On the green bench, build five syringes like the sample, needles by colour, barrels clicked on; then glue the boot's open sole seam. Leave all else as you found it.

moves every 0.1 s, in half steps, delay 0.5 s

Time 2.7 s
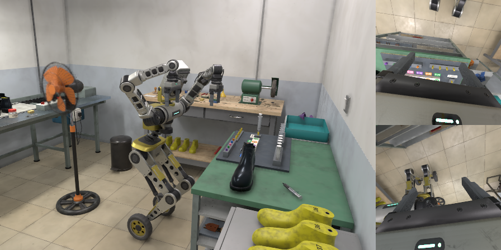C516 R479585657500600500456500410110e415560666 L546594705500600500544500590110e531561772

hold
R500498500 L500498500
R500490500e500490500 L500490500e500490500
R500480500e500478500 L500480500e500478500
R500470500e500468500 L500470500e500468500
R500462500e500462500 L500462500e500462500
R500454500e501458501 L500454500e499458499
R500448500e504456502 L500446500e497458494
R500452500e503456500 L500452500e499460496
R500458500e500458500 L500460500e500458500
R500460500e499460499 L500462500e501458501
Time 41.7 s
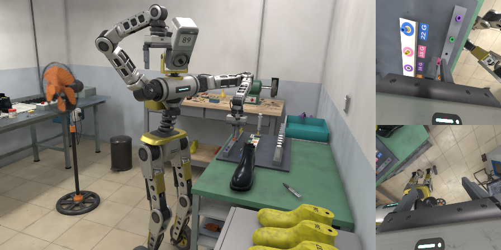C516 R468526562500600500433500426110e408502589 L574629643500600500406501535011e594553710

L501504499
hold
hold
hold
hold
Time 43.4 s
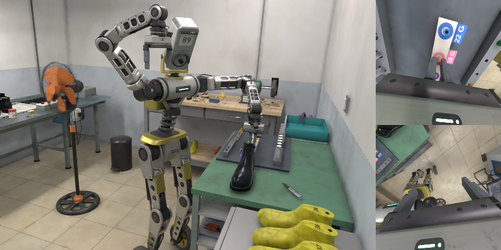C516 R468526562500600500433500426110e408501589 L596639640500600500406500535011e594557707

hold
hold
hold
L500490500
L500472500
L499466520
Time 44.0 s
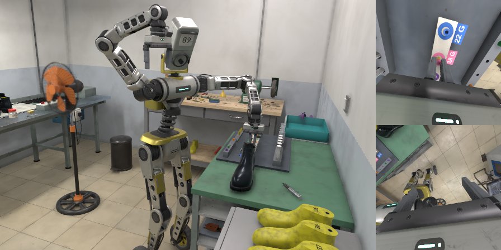C516 R468526562500600500433500426110e408502589 L596640640500600500407500535020e594558707

L494476556
L492488587
L490498603
L490504606
L490508606
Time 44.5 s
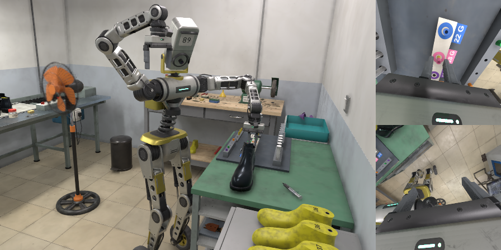C516 R468526562500600500433500426110e408502589 L596637640501600500406501535024e594557707

L490506606
L489506607
L490506606
L490506606e402530580
L492506604e399534567
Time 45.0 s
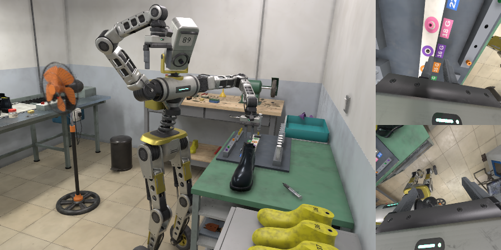C516 R468526562500600500433500426110e408502589 L594634662501600499407501535024e586558731

L492506602e399524555
L493510585e420512537
L494516554e452508519
L497514524e480502507
L500506508
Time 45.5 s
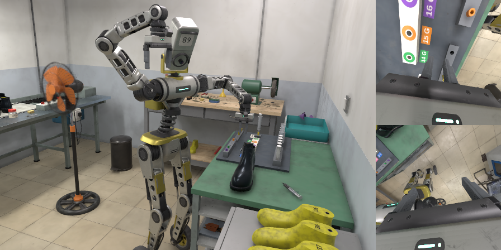C516 R468526562500600500433500426110e408502589 L591636691501600500407501536024e564565756

hold
hold
hold
hold
L500516500
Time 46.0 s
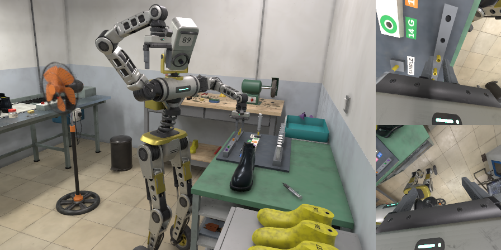C516 R468526562500600500433500426110e408502589 L589639709500600500407501536024e546569765

L500530500
L500524500
hold
hold
L500500500500500500484
hold
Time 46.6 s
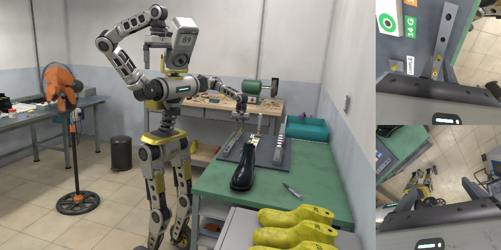C516 R468526562500600500433500426110e408501589 L589640709501600500407501536024e546569765

hold
hold
L500496500
L500478500
L502460493
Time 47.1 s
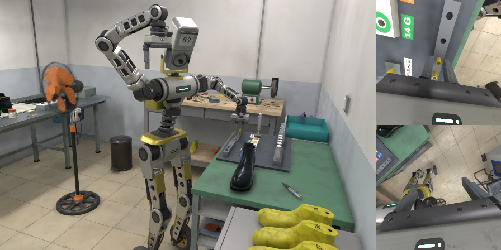C516 R468526562500600500433500426110e408501589 L589643709500600500406500535012e547569765

L509460459e535500485
L518472422e575496467
L524486398
L526494391
L524498389
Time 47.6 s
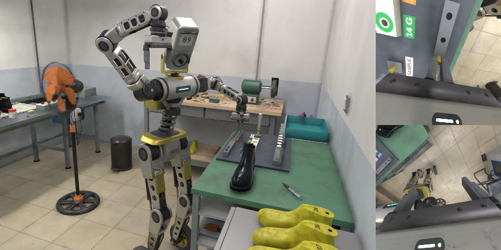C516 R468526562500600500433500426110e408501589 L590640709500600500407500535010e547568765

L524498389
L524496389
L524498392
L521506406e553476407
L515510427
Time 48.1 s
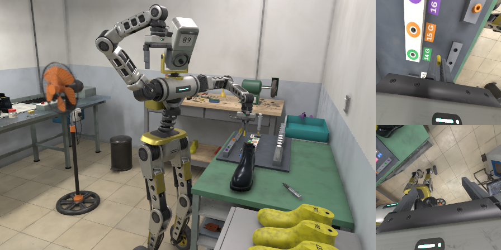C516 R468526562500600500433500426110e408502589 L595634686500600500406500535010e567565754

L509510459
L502510487
L500506500
hold
hold
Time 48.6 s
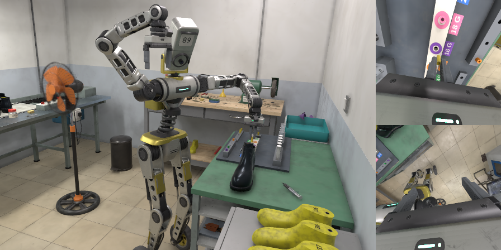C516 R468526562500600500433500426110e408502589 L601635658500600500406500535010e588557728

hold
hold
hold
L500502500
L500510500
L501520501
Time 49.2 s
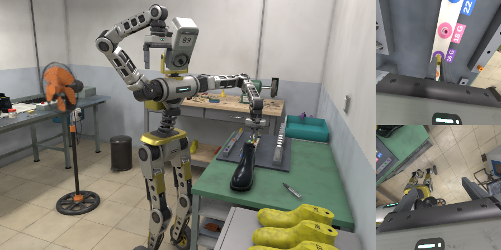C516 R468526562500600500433500426110e408502589 L601637655500600500406500535010e590557722

L500528500
L500532500
L500522500
hold
hold
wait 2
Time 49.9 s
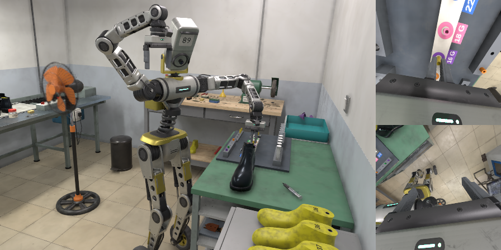C516 R468526562500600500433500426110e408502589 L601640655500600500407500535010e591558721

L500500500500500500514
hold
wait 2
L500490500
L500472500
L485460489
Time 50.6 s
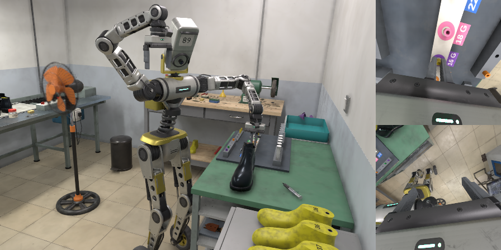C516 R468526562500600500433500426110e408502589 L601643655500600500406500535012e591559721

L461462471
L439474453
L425488444e516486443
L418498439
L416500439
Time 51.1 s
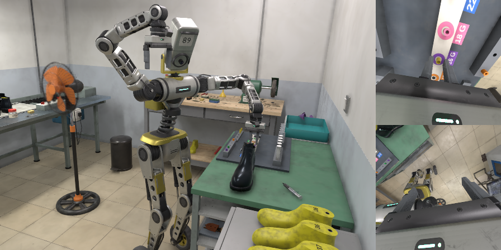C516 R468526562500600500433500426110e408502589 L601640655500600500406500535024e591558721

L416500439
L418500439
L420500440
L421502442e495498408
L436506453e492498422
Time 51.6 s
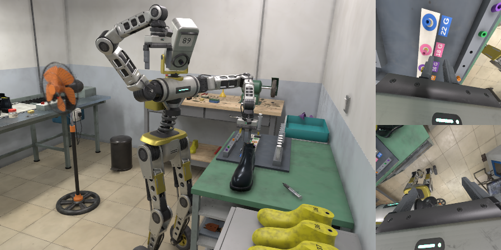C516 R468526562500600500433500426110e409502589 L585635643501600500406501535024e593555710

L462512470
L481512488
L495506497
hold
hold
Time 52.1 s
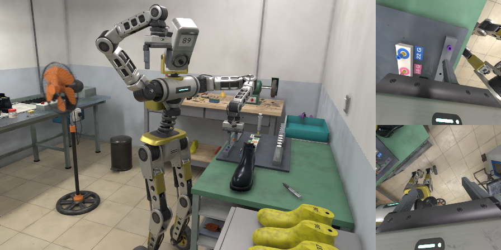C516 R468526562500600500433500426110e408502589 L563635627501600500406500535024e595555687

hold
hold
L500514500
L501526499
L501520499
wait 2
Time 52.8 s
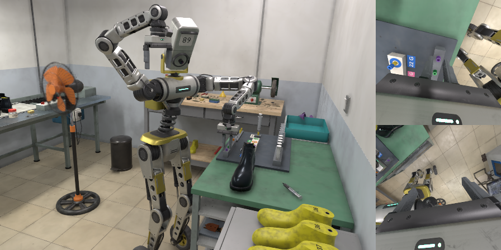C516 R468526562500600500433500426110e408502589 L557637623500600500406500535024e593556680

L499500501500500500485
hold
hold
hold
hold
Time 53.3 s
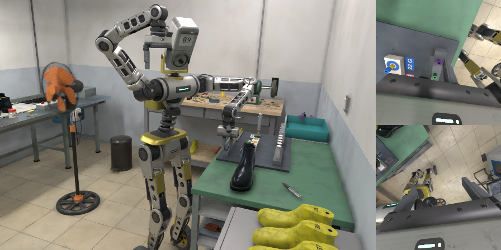C516 R468526562500600500433500426110e408502589 L557640623500600500406500535024e593558679

L500490500500500500497
L500478500
L500458500
L505444503
L534452523
L564472547
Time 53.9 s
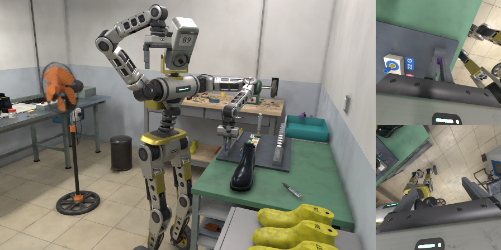C516 R468526562500600500433500426110e408502589 L557640623500600500406500535011e593558679

L583488563
L588496566e499498603
L590500567e491500592
L590500567
L591500566
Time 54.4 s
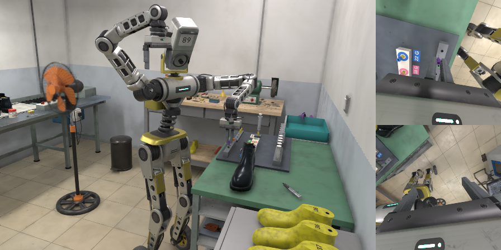C516 R468527562500600500433500426110e408502589 L562629626501600500406501535011e594553685

L588502566
L576508555
L557514543
L531514523
L511510506
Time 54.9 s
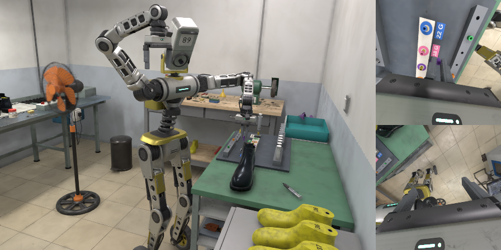C516 R468526562500600500433500426110e408502589 L586628644500600500406500535011e593553711

hold
L499502499
hold
hold
hold
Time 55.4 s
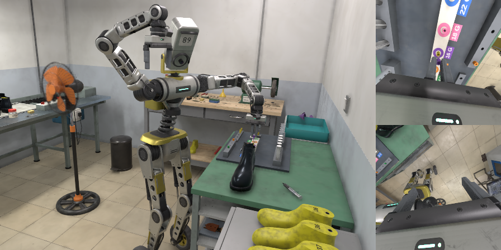C516 R468526562500600500433500426110e408502589 L601631655500600500406500535011e590556724

L500508500
L499520501
L500530503
L501534501
L500530500e503502492
L499522499
L501510499
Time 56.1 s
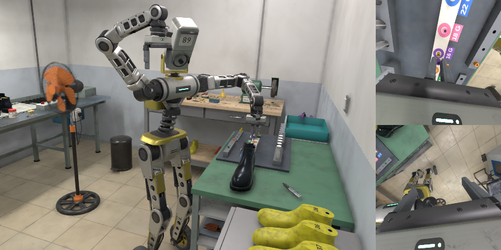C516 R468526562500600500433500426110e408502589 L601632655500600500406500535011e590556724

L500504500
hold
hold
hold
L500502500500500500513
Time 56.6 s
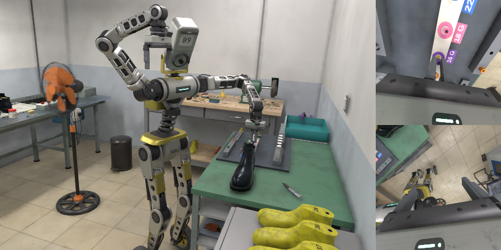C516 R468526562500600500433500426110e408502589 L601639655500600500406500535011e591558722

hold
hold
hold
L500490500
L500472500
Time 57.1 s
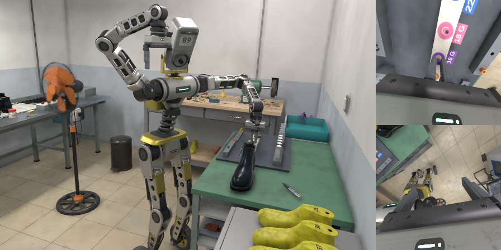C516 R468526562500600500433500426110e408502589 L601640655500600500406500535011e591558722

L498466518
L493474552
L490488582
L489498596
L488506600
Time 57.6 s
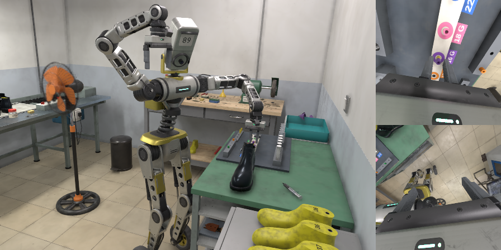C516 R468526562500600500433500426110e408502589 L601638655500600500406500535024e590558722

L486508598
L486506601
L488506600
L488506600e409526563
L488506600e407530552
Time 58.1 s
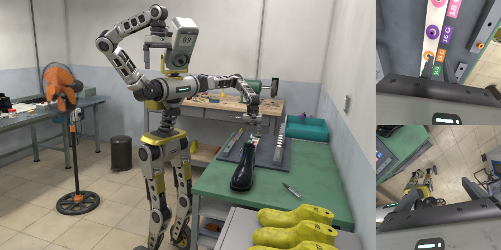C516 R468526562500600500433500426110e408502589 L599634673500600500406501535024e582560738

L488506597
L488506594
L490508576
L493514546
L497514521
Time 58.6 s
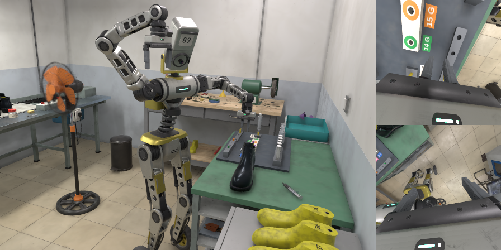C516 R468526562500600500433500426110e408502589 L596636700500600500406501535024e560567759

L501508507
L501502501
hold
hold
hold
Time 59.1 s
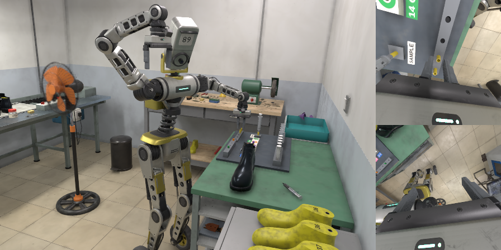C516 R468526562500600500433500426110e408501589 L593638720500600500406500535024e540570767

hold
L500516500
L500528497e509504498
L499522499e506506497
L500508500
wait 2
L500500500500500500484
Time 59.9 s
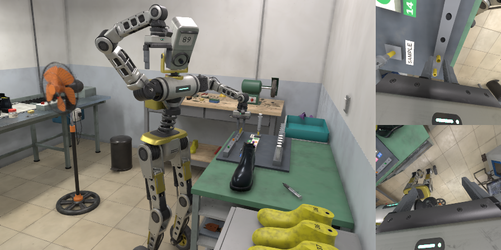C516 R468526562500600500433500426110e408501589 L593641720500600500406500535024e540570767

hold
hold
hold
L500496500
L500478500
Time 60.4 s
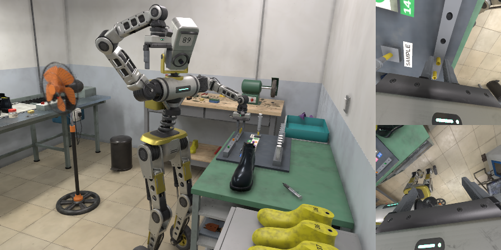C516 R468526562500600500433500426110e408502589 L593643720500600500406500535024e541570767

L500460494
L508460464
L517474429e562500479
L525486405
L528494400
L528496400
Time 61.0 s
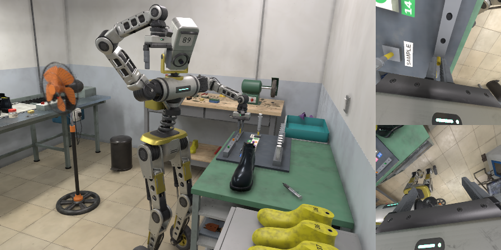C516 R468526562500600500433500426110e408502589 L593641720500600500406500535010e541570767

L530496398
L532496398
L531498403
L526506418
L520512436
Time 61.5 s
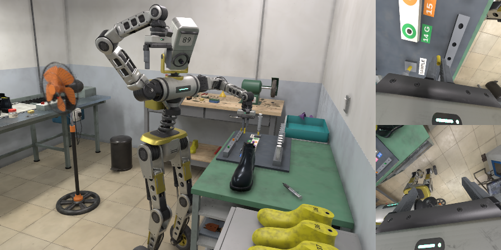C516 R468526562500600500433500426110e408501589 L598635701500600500406500535010e558567760

L512512465
L503508489
L500506500
hold
hold
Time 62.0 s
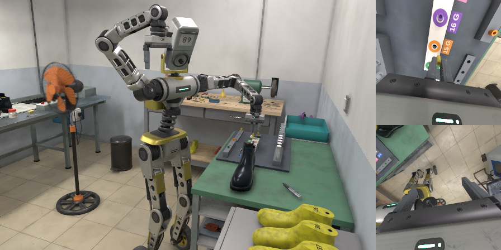C516 R468526562500600500433500426110e408501589 L606634675500600500406500535010e581560740

hold
hold
L500500500
L500502497
L500510497
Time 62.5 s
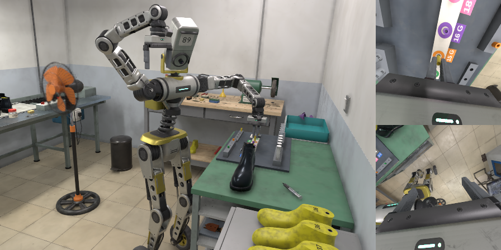C516 R468526562500600500433500426110e408501589 L607637671500600500406500535010e584559735

L500520500
L500528500
L501540501
L501534501500500500497
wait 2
L501500501500500500500
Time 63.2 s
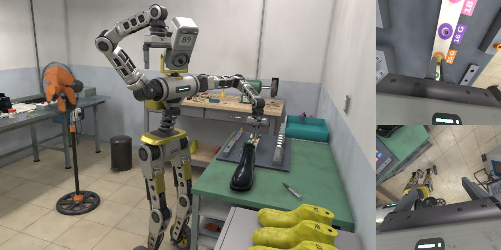C516 R468526562500600500433500426110e408501589 L607638670501600500406501535011e584560735

hold
hold
L501486499
L501472499
L500464500
